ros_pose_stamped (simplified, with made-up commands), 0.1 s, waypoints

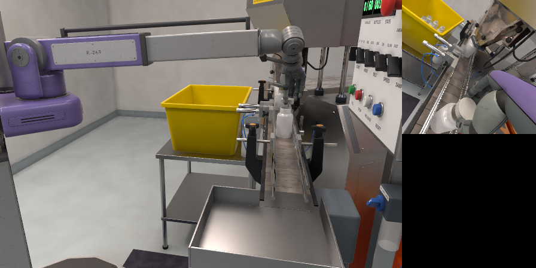R 765 -371 137, 0 0 -100, 82 57 0, 35, tips 14 21 122, 21 70 123, 4 71 123, -12 65 119, -28 67 107. Camera -88 -1136 373, 52 80 -31, 84 -54 0
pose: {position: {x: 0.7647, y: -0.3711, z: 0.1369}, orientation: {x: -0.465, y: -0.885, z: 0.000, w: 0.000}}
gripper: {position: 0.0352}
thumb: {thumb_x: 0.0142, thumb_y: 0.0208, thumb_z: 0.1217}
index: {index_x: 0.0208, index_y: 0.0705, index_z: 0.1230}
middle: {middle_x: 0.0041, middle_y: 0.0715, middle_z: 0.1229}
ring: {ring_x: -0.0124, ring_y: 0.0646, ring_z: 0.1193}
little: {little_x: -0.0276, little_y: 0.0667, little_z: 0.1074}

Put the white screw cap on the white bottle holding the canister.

pose: {position: {x: 0.7610, y: -0.3695, z: 0.1225}, orientation: {x: -0.465, y: -0.885, z: 0.000, w: 0.001}}
gripper: {position: 0.0201}
thumb: {thumb_x: 0.0161, thumb_y: 0.0489, thumb_z: 0.1128}
index: {index_x: 0.0204, index_y: 0.0538, index_z: 0.1189}
middle: {middle_x: 0.0045, middle_y: 0.0597, middle_z: 0.1191}
ring: {ring_x: -0.0124, ring_y: 0.0651, ring_z: 0.1194}
little: {little_x: -0.0276, little_y: 0.0674, little_z: 0.1074}
